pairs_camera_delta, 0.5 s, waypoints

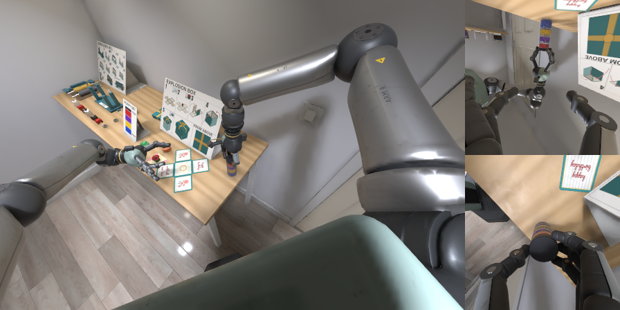R -3 16 677, -2 63 78, -35 -74 58, 42, tips 0 -28 145, 23 23 146, 0 31 147, -23 20 144. L -280 -3 633, 100 -6 1, -5 -77 64, 80, tips 0 50 145, 23 -102 129, 0 -48 146, -23 -103 129. Base. Camera 656, 0 -63 -78

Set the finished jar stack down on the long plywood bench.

R: position x=+0 y=+3 z=+3 grip=-15 thumb thumb_x=+0 thumb_y=+12 thumb_z=-3 index index_x=+0 index_y=-4 index_z=-1 middle middle_x=+0 middle_y=-15 middle_z=-3 ring ring_x=+0 ring_y=-2 ring_z=-1 | L: position x=+0 y=+0 z=+0 grip=+1 thumb thumb_x=+0 thumb_y=+1 thumb_z=+0 index index_x=+0 index_y=+0 index_z=+0 middle middle_x=+0 middle_y=+0 middle_z=+0 ring ring_x=+0 ring_y=+1 ring_z=+0 | base forward=+0 left=+0 turn_left=+0.0
